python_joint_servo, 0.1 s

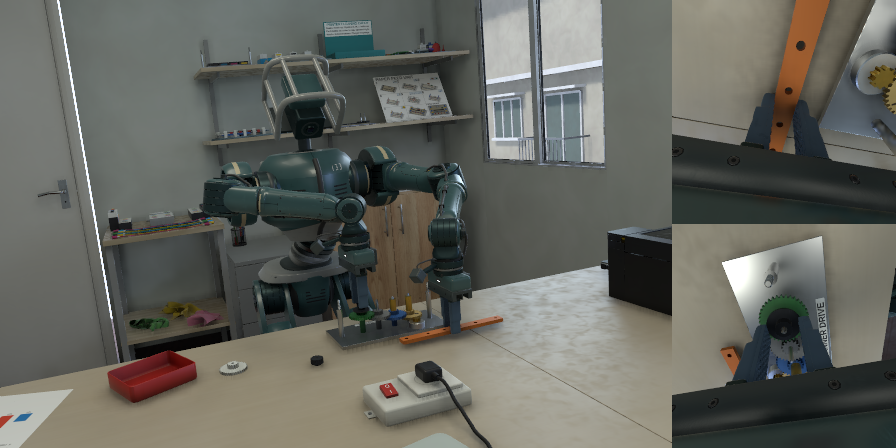R joints 96 16 -102 80 -82 81 -28, 503 -38 836, 0 0 -100, -100 -1 0, 31. L joints 90 13 -110 49 103 -76 -56, 607 132 772, -1 0 -100, -100 0 1, 21. Torso joints 285. Base. Camera 1726 -459 1233, -94 29 -17, 31 94 -10
right.servo_j([1.680, 0.272, -1.781, 1.395, -1.431, 1.416, -0.482])
right.gripper.move(0.031)
left.servo_j([1.569, 0.220, -1.920, 0.848, 1.805, -1.318, -0.971])
left.gripper.move(0.021)
torso.move(0.285)
base.move(0.000, 0.000, 0.000)

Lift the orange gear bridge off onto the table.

right.servo_j([1.668, 0.272, -1.787, 1.397, -1.442, 1.403, -0.480])
left.servo_j([1.553, 0.212, -1.918, 0.833, 1.798, -1.307, -0.976])
left.gripper.move(0.010)
